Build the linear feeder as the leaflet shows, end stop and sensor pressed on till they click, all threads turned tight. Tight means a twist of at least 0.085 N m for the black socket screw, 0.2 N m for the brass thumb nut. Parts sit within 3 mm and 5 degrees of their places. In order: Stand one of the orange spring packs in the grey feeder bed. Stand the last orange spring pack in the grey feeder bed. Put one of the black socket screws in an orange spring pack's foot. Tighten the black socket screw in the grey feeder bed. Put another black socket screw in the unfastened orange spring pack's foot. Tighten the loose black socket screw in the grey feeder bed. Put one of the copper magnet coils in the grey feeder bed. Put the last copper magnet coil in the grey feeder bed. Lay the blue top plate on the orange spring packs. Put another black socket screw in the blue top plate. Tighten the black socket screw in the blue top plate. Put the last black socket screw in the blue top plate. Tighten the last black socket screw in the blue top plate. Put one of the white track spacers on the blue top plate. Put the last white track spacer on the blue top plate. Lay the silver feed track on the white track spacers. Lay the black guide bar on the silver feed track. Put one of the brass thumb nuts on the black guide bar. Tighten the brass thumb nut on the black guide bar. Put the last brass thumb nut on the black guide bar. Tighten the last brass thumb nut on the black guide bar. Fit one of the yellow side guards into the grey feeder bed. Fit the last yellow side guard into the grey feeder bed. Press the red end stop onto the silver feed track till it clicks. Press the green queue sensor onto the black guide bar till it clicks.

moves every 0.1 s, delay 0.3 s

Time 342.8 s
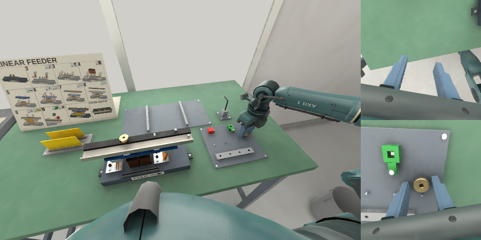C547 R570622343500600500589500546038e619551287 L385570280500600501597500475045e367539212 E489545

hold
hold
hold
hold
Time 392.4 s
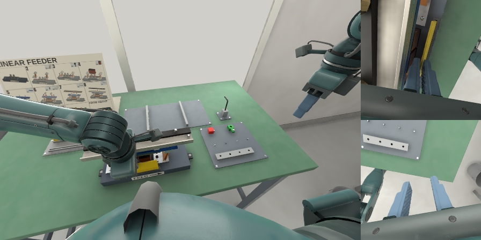C547 R587570321500600500580500559034e631540265 L465604298496598520521521404005e397526281 E489545

L500498500
L500494500
L500489499
L500485498
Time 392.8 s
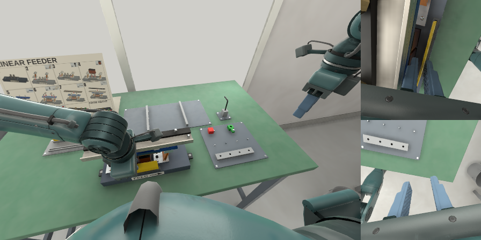C547 R587570321500600500580500559034e631540265 L465604298496598520521521404011e397526281 E489545

L500484497
L501488497
L501493498
L500497499
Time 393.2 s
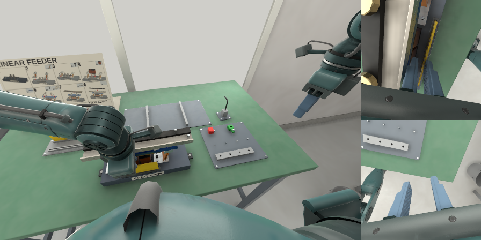C547 R587570321500600500580500559034e631540265 L465600298496598520521521404011e397523280 E489545

hold
hold
L500498500501500500500
L500497499
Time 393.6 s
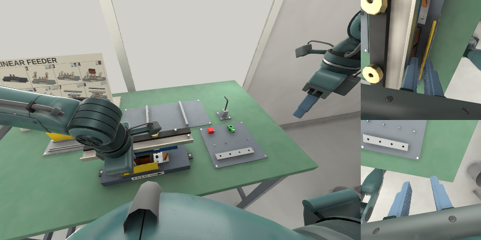C547 R587570321500600500580500559034e630540265 L465596297496598520521521404011e396521279 E489545

L500503499502500501500
L500510499503500501500
L499514500e504505504
L499514501e502505503
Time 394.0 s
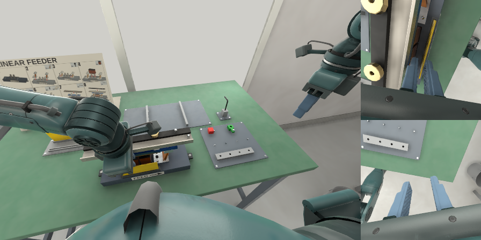C547 R587570321500600500580500559034e631540265 L465596297496598522521522405011e396521279 E489545

L500511502
L500508502500500500508
R500500500
hold
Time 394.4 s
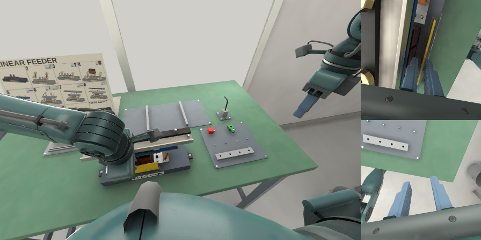C547 R587570321500600500580500559034e631540265 L465601297495597524520524405011e397523280 E489545

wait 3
L499500501
L499500502500500500487
hold
L500500501
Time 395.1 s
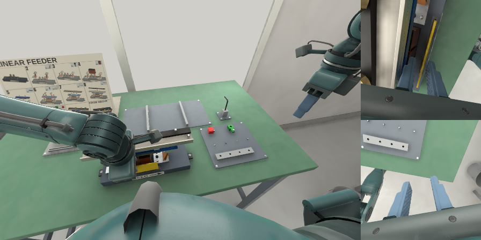C547 R587570321500600500580500559034e631540265 L465603297495597524520524405019e398524281 E489545

hold
hold
hold
L500500500500500500508
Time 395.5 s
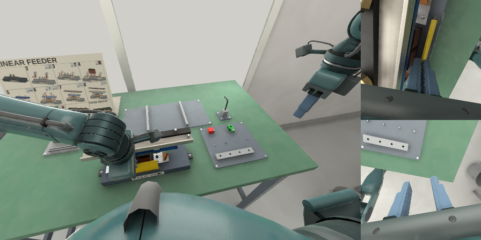C547 R587570321500600500580500559034e631540265 L465603298495597524520524405003e397524281 E489545

hold
hold
hold
hold
L500497500
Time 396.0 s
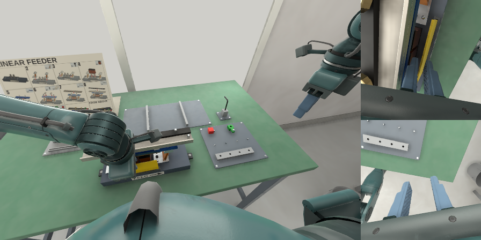C547 R587570321500600500580500559034e631540265 L465603298495597524520524405011e397524281 E489545

L500492499
L501487497
L501485496
L500488497
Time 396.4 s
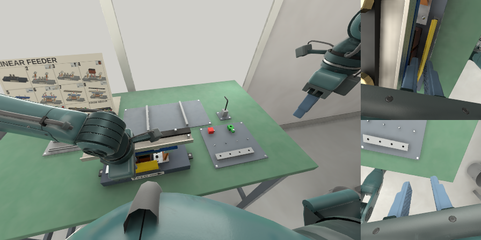C547 R587570321500600500580500559034e631540265 L465602298495597524520524405011e397524281 E489545

L500493498
hold
L500499500
hold
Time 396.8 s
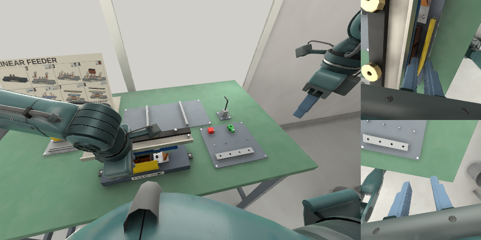C547 R587570321500600500580500559034e631540265 L465596296495597524520524405011e397521279 E489545

hold
hold
hold
L501494499
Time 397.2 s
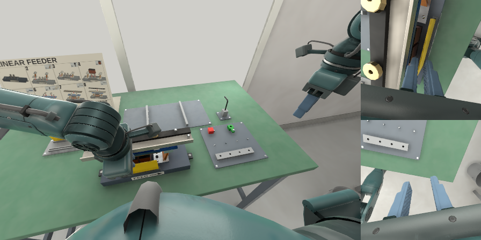C547 R587570321500600500580500559034e631540265 L465596296495597524520524405011e397520279 E489545

L501487497
L501480495
L501477494
L497479497
L490484502e490491487
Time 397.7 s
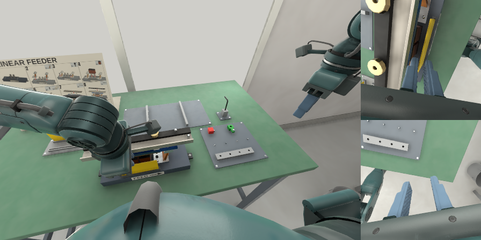C547 R587570321500600500580500559034e631540265 L465592295495597524520524405011e396519278 E489545

L478489510498500500500
L466492517497500500500
L457495522496500499500
L452498525496500499507
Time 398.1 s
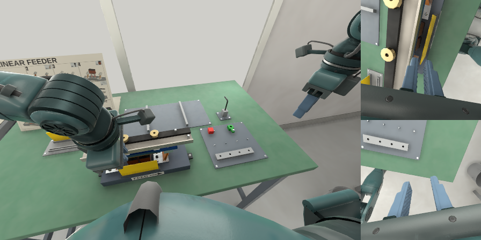C547 R586570321500600500580500559034e630540265 L462584295495597524520524405011e394514274 E489545

L450500525496500499500
L450501525496500500500
L450503525496500500500e488510482
L449505525496500500500e491506485
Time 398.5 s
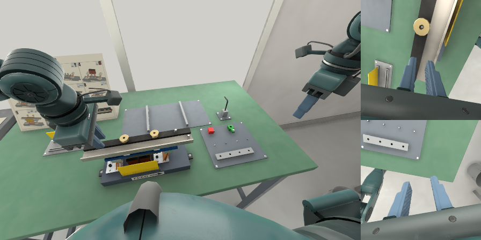C547 R587570321500600500580500559034e631540265 L443582305497598518521518404018e381520261 E489545

L450506525497500499500
L451507525497500499500
L451510525496500500500
L451513525496500500500
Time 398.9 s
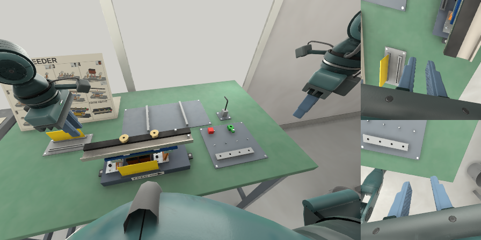C547 R587570321500600500580500559034e631540265 L421584316498599511521511403018e375524252 E489545

L453516525496500500500
L455519524497500500500
L461523521498500500500e507508516
L468526517498500500500e508508517
